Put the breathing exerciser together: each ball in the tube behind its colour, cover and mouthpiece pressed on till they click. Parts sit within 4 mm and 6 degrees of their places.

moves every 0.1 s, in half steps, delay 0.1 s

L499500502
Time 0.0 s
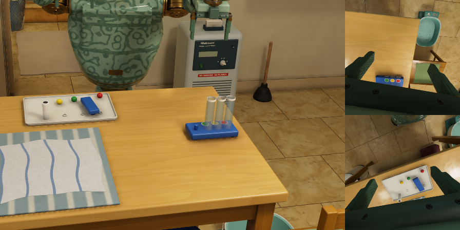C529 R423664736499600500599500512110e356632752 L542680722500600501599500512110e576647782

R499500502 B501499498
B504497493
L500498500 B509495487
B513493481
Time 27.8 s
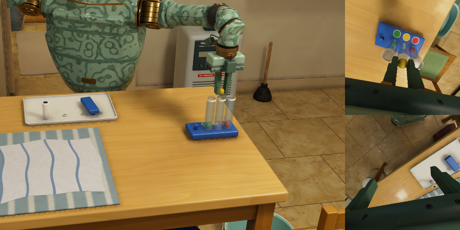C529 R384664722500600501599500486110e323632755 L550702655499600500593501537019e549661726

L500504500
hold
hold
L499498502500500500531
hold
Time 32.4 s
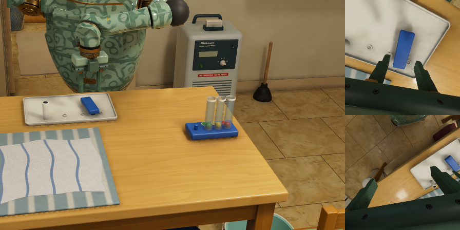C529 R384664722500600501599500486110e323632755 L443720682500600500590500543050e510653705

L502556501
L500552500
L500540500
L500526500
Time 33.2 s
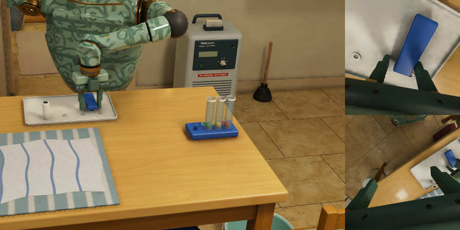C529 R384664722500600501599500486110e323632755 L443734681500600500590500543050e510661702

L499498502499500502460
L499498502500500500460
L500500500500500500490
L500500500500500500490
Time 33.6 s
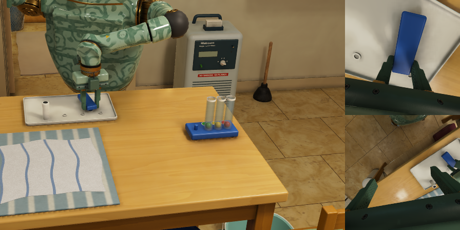C529 R384664722500600501599500486110e323632755 L443734681500600500590500543035e510661702

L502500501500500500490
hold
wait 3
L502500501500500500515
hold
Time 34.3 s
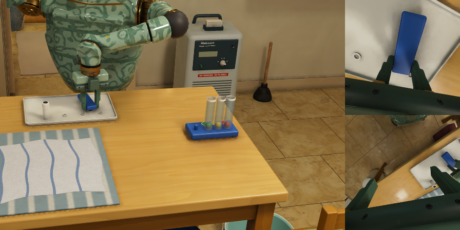C529 R384664722500600501599500486110e323632755 L443734681499600500590500543049e510661702

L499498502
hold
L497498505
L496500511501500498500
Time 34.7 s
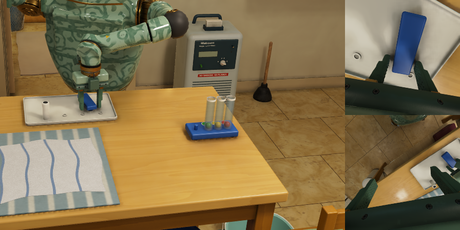C529 R384664722500600501599500486110e323632755 L443734682499600500590500543050e510661702

L492500518
L488498525498498499500
L487498527498496499500
L489500524
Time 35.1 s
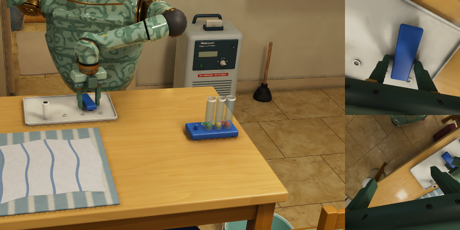C529 R384664722500600501599500486110e323632755 L441734686500600500590500544050e509660702

L494500515
hold
L499498502
L499498502502500501460
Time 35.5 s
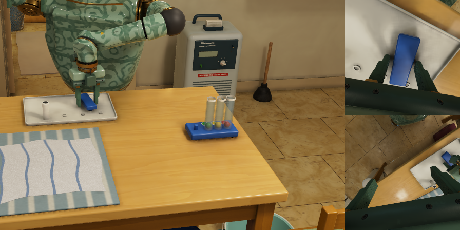C529 R384664722500600501599500486110e323632755 L440734688501600500590499544050e508659702

L499500502500500500460
L502500501500500500461
hold
hold
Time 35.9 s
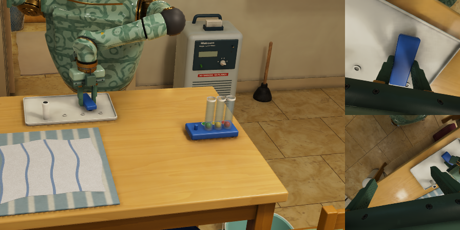C529 R384664723500600501599500486110e323632755 L440734688500600500590499544035e508659702

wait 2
L500486500499504502500
L502470501499510502500
L508444498500522500500
L518424496498530499500
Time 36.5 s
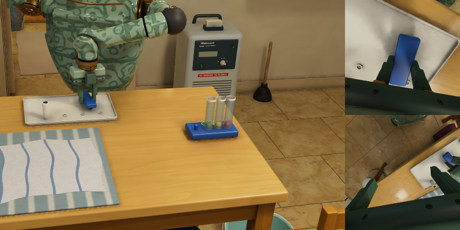C529 R384664722500600501599500486110e323632755 L440730688500600500592500539035e509656703

L537418491498534499500
L557424484501536498500
L575442478501538498500
L585460475500538500500
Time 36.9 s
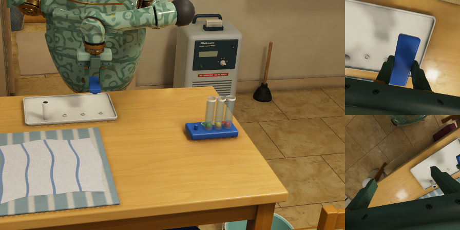C529 R384664723500600501599500486110e323632755 L450713685500600499599500514035e520651709

L591472473501538498500
L594480473501538498500
L594484473499538497500
L596484472499536497500
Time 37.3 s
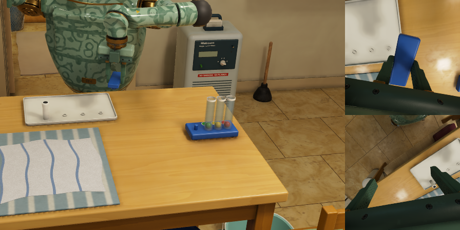C529 R384664722500600501599500486110e323632755 L469708679499600500599501485035e535655715

L595484471501536498500
L594484473500538500500
L594484473498538499500
L594484473499536497500
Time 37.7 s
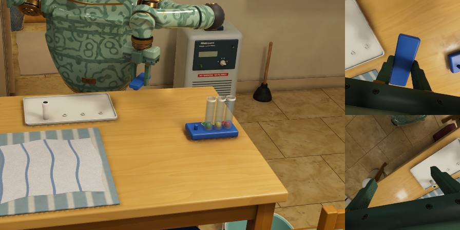C529 R384664722500600501599500486110e323632755 L490704673499600500591501458035e545660722

L594484473499536497500
L595484471499538497500
L595484471499538497500
L594482473498538499500
